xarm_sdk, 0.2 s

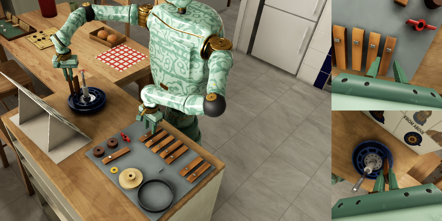R 517 -307 164, 0 0 -100, 77 -64 0, 11. L 379 147 49, 0 0 -100, 1 -100 0, 37. Base. Camera 1035 870 1033, -54 -52 -66, -71 70 4
right.set_servo_cartesian([516.8, -307.0, 164.2, 179.9, 0.2, 50.1])
right.set_gripper_position(84)
left.set_servo_cartesian([379.2, 146.9, 49.3, 180.0, -0.3, 0.8])
left.set_gripper_position(284)
base.move(0.0, 0.0, 0.0)

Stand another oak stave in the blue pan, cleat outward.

right.set_servo_cartesian([513.6, -303.1, 160.6, 180.0, 0.2, 50.2])
right.set_gripper_position(0)
left.set_servo_cartesian([378.4, 147.4, 44.9, 179.9, 0.0, 0.8])
base.move(0.0, -0.2, 0.0)
